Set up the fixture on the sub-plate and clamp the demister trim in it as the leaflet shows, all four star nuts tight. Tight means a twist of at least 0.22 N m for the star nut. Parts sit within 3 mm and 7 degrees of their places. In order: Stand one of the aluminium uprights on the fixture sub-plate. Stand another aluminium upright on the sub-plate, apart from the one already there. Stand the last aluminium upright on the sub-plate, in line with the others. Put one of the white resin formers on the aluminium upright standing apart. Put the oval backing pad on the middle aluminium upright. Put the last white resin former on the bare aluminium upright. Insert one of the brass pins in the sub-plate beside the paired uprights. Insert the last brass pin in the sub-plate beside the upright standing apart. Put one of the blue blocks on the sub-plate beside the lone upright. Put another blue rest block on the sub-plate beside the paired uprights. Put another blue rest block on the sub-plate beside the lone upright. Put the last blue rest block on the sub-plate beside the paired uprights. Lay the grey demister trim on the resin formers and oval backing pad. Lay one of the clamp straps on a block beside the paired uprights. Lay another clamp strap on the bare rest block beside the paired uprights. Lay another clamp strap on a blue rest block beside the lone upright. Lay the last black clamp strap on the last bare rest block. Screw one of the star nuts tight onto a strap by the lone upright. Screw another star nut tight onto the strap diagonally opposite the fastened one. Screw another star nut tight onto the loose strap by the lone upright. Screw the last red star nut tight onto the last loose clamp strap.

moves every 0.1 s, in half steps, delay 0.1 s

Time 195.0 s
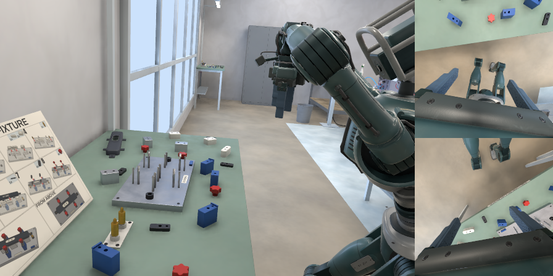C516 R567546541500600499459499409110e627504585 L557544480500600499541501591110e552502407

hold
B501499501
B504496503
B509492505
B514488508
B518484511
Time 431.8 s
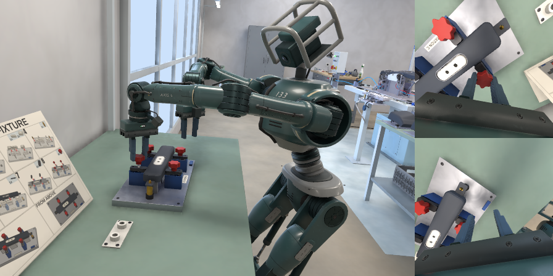C516 R488588555500600500572500569043e498528630 L451594499501600499420500440030e521536472

L502512499500506500500
L500508500500548500500
L500504500500594498500
L500504500500614498500e500508500
L500504500500616500500
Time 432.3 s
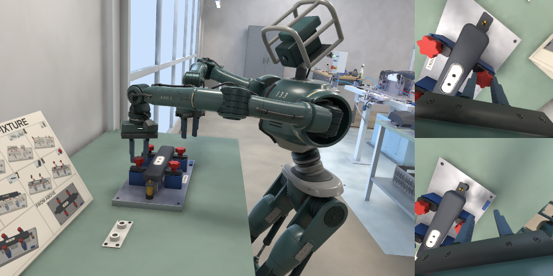C516 R489588555500600500572500569043e498528630 L451596499500600499402500482030e520538472

L500504500498616500500
L500504500498618500500e500506500
L500504500500616500500
L500504500498616500500
L500504500500618500500e500502500
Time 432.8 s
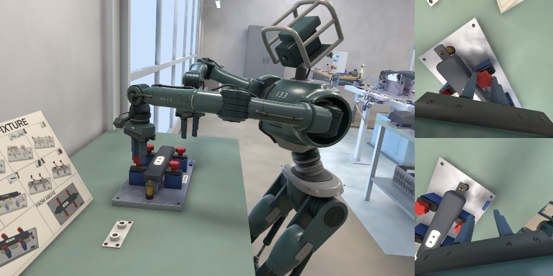C516 R489588555500600500572500569043e498528630 L451596499501600500439501579030e520539471

L500504500500620500500
L500504500500616502500
L500504500500616502500
L500504502500618502500e500504498
L500504502500618502500
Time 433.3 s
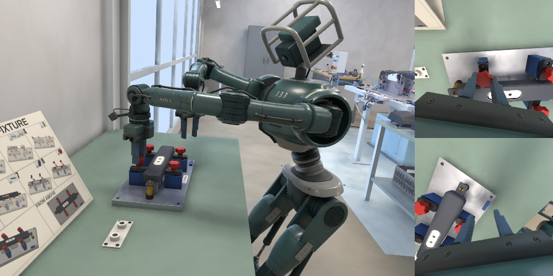C516 R488588555500600500572500569043e498528630 L451596499501600500544500590030e520541471

L500504502500618502500
L500504502500618502500e498500500
L500504502500618502500
L500504502500616500500
L500504502500618500500
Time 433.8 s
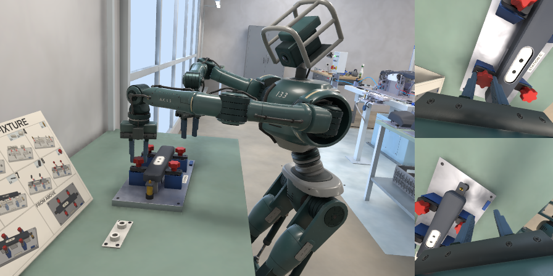C516 R488588555500600500572500569043e498528630 L451596499502600499600498500030e520541471

L500504502502618500500e503502497
L500504502502616500500
L500504502500618500500
L500504502500620500500e500502500
L501504502502610500500
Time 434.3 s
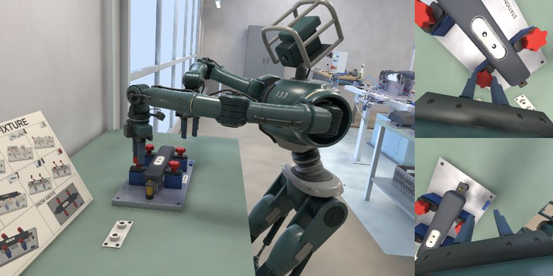C516 R489588555500600500572500569043e498528630 L451596499501600499544498410030e520543471

L501504502502568500500
hold
hold
hold
L500504502500500500514
